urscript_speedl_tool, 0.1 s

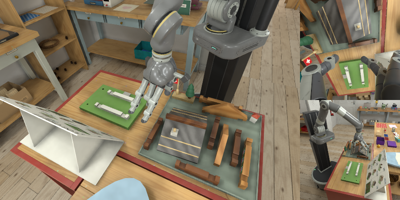R 15 462 464, -4 100 1, -65 -1 -76, 66, tips 0 -46 176, 30 123 159, 0 44 178, -30 123 159. Camera 633, -4 71 70, 100 5 0

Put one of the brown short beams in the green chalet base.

speedl(in_tool([0.037, 0.138, 0.097, -0.01, -0.37, -0.54]), a=5)
rq_move(143)
set_thumb([0.000, 0.000, 0.000])
set_index([0.000, 0.000, 0.000])
set_middle([0.000, 0.000, 0.000])
set_ring([0.000, 0.000, 0.000])
